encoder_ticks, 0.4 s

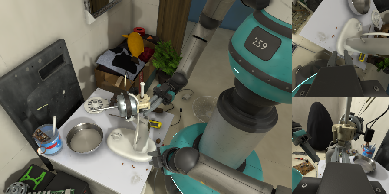R joints -39 39 -24 84 22 52 0, 218 -207 209, 90 43 -7, 43 -90 -1, 8. L joints 12 24 -68 91 33 -41 50, 238 -75 106, 12 -56 -82, -13 -83 54, 20. Torso joints 12. Camera 431 223 752, -32 -64 -70, -92 40 6
1604,2492,1777,3007,2293,2638,2046,8,2184,2316,1273,3084,2427,1578,2621,20,12

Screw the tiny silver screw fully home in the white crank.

1723,2605,1671,2920,2182,2725,2186,0,2184,2316,1273,3083,2427,1578,2621,20,13
